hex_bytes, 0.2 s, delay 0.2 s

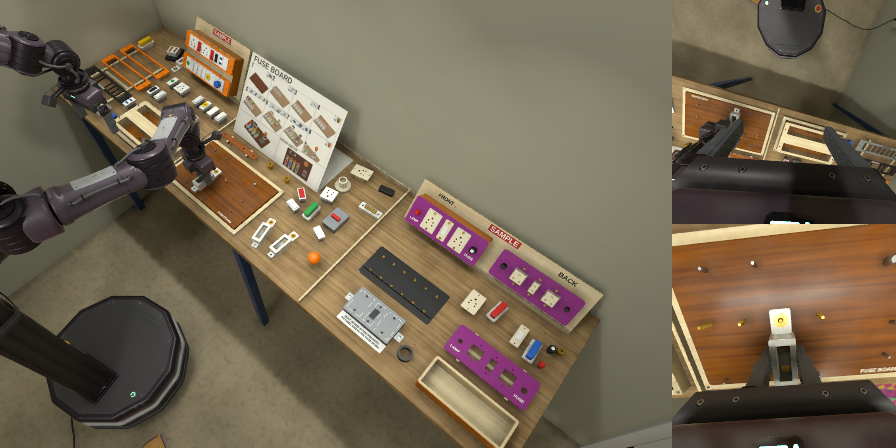R -432 1226 953, 0 100 0, 75 0 -67, 31. L -659 940 931, 0 100 0, -87 0 50, 110. Base. Camera 1270, 0 85 53, 100 0 0

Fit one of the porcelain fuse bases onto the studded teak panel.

804808830800800800FF2800800800800800800000800800800
